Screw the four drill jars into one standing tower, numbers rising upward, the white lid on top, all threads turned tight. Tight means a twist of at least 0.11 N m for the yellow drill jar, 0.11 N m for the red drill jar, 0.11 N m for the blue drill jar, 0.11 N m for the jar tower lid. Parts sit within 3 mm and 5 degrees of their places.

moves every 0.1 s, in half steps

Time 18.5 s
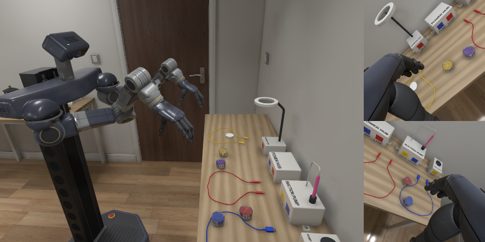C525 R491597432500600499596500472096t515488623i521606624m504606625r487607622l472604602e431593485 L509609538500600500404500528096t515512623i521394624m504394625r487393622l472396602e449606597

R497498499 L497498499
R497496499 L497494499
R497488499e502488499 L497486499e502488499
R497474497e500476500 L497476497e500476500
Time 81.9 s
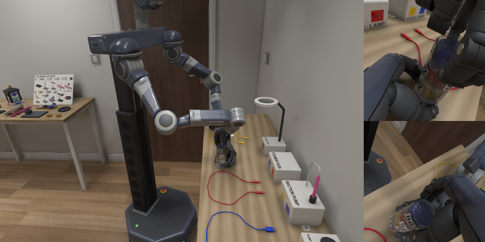C525 R544652494500600500473500596059t515510624i523583625m507584625r490541566l478539560e483597463 L545676494443558442429500570043t516484624i524426625m507425625r490457556l478458551e546592595

R496498501500392500500e591434535 L500502500500518500500e513478455
R498498501500400500500 L498502501502516499500
R497498499500414500500 L497502499502514499500
R496498499500438500500 L497502499500510500500
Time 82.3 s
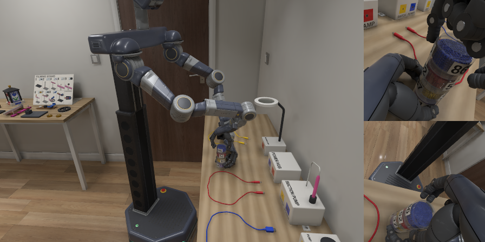C525 R544651494500600500410500543059t515510624i523583625m507584625r490541566l478539560e498586471 L545676494436558450438500579043t516484624i524426625m507425625r490457556l478458551e549589588

R497498499500472500500
hold
hold
hold
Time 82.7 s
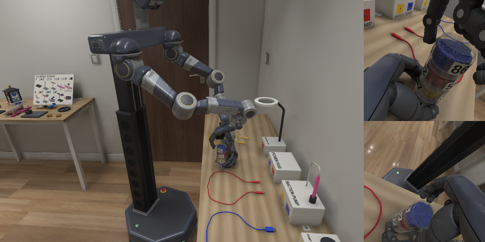C525 R544651494500600500405500531059t515510624i523583625m507584625r490541566l478539560e500585472 L546676494435558451440500580043t516484624i524426625m507425625r490457556l478458551e549588586

R498500501499502498500t500505500i500495500m500495500
R497498499499504498500
R497498499500504500500t500505500i500495500m500495500 L496502501
R497500499500504500500t500504500i500495500m500495500
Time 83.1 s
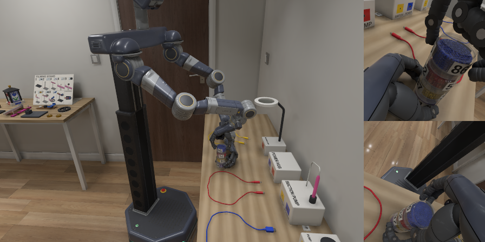C525 R544651494500600500406500533049t514514624i523578625m507578625r490541566l478539560e499585472 L546676494435558451440500580043t516484624i524426625m507425625r490457556l478458551e549588586

Rt501499500i500495500m500495500
Ri500495500m500495500
Rt501504500i500499500m500499500
Rt501513499i500498500m500497499r500500498l500500498
R498498501500506500500t501520497i500494499m499494498r500500497l501500497
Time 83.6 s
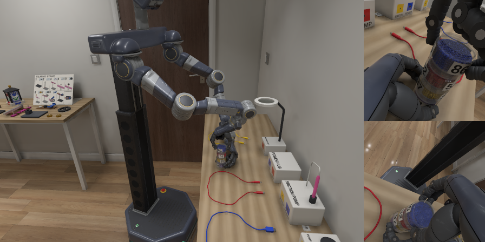C525 R544651494501600500406501534045t515515624i524575625m507575626r490541566l478539559e499585472 L546676494435558451440500580043t516483624i524426625m507425625r490457556l478458551e549588586

R498498501500532500500t501520496i499492498m499492497r500500497 L496502501502496499500
R496500501500560500500t501520496i499489498m500489497r500500497l501501497 L496502501502492499500
R496500501502582499500m500489497r500500497 L495502504500488500500
R496500501502596499500r500500497l500500498e435542458 L495502504500484500500
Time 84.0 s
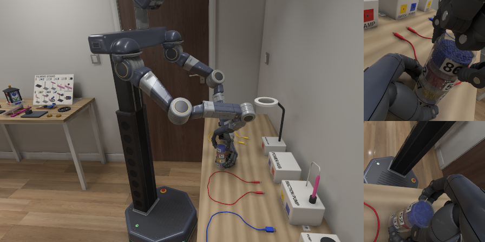C525 R544652494501600500427500569043t514516624i524574625m506575625r490540562l479540555e493590467 L546676494438558448436500577043t516483624i524426625m507425625r490457556l478458551e548589590

R498500501500604500500r500500497l500500498 L494502502500482500500
R498500501500604500500 L494502502500484500500
R500500500500604500500r500501497l500501498 L494502502500484500500
R500500500500604500500 L494502502500484500500
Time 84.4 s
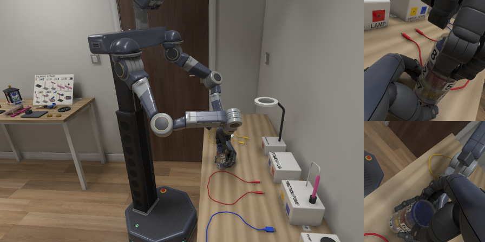C525 R545652494500600500497500600043t514517624i524574625m506575625r490541559l479540553e473603462 L545676494444558441427500568043t515483624i524426625m507425625r490457556l478458551e546593597

R500500500500604500500 L494502502500484500500
R500500500500604500500r499501498l500501499e412554545 L495502504500482500500
R500500500500604500500 L495502504500482500500
R500500500500602500500 L495502504502484499500
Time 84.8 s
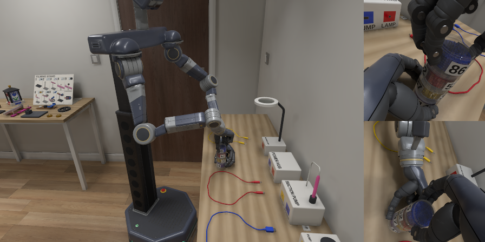C525 R545652494500600500569500572043t514516624i524574625m506575625r490542556l478541551e454615472 L545676494452558434419500559043t515483624i524426625m507425625r490457556l478458551e539600603

R502500499500602500500 L495502504500484500500
R502500499500604500500 L495502504499484498500
R499500498500602500500 L494504502499484498500
R499500498499600498500e491506546 L494502502500484500500
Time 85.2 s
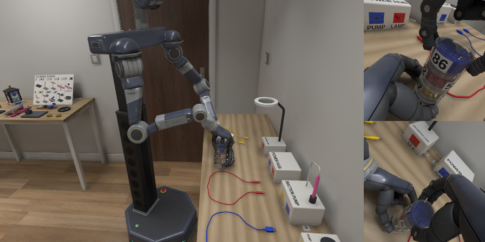C525 R545652494500600501599500512043t514516624i524574625m506574625r490542556l478542551e444621489 L545676494459558430413500550043t516483624i524426625m507425625r490457556l478458551e529608609

R499500498497598499500e512502527 L494502502500484500500
R499500498498596501500 L494502502500484500500
R499500498498598501500 L494502502502484499500
R499500498498602501500 L496502501502484499500
